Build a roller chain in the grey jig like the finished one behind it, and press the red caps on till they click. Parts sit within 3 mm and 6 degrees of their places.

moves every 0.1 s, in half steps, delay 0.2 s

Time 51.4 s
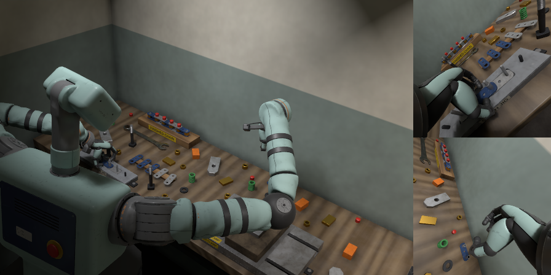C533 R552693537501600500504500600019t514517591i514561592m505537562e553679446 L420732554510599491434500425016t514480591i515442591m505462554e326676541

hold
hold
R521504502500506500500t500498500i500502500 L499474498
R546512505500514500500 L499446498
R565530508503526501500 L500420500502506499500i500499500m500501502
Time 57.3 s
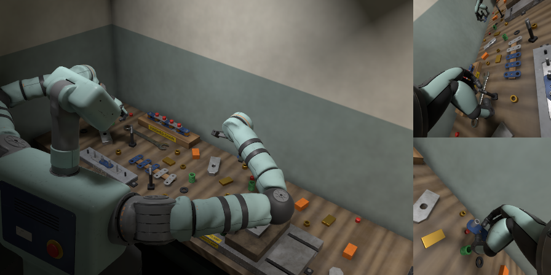C533 R538709540501600500557499582010t514523590i514555592m505537554e551680452 L425705582500600500401500486016t514480591i515441592m505463562e337671548

R370496500499502503500
R372496499499502503500
R372496499500502500500
R372496499500502500500
R372496499499502503500
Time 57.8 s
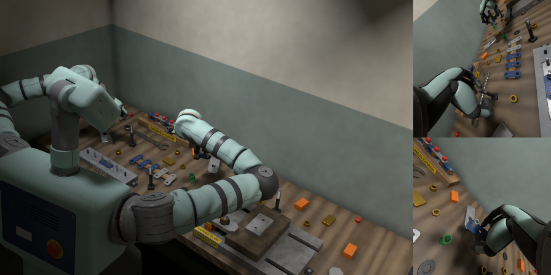C533 R498710541500600500559499581010t514523590i514555592m505537554e539674475 L425705582500600500401500486016t514480591i515441592m505463562e337671548

R374496498499502503500e416472576
R374496498501502502500e406472569
R374496498501502502500e398472562
R373498496e394478552
R379506495501502502500e394488542
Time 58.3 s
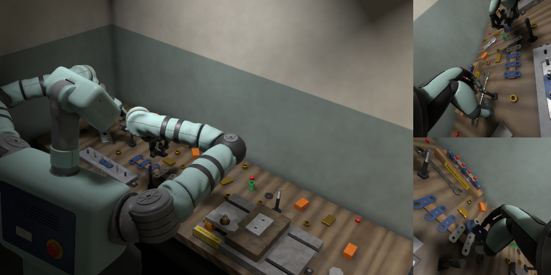C533 R462709542500600500560500580010t514523590i514555592m505537554e514664496 L424705583500600500401500486016t514480591i515441592m505463562e337671548

R404534497e408514531
R435560497e437534520
R468560497e466530511
R492544497
R501522497
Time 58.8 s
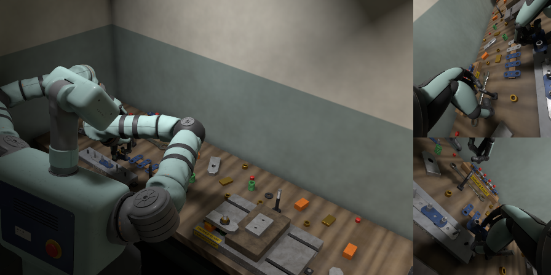C533 R437717542501600500562499579010t514523590i514555592m505537554e494665503 L424705582500600500401500486016t514480591i515441592m505463562e337671548

hold
hold
hold
hold
hold
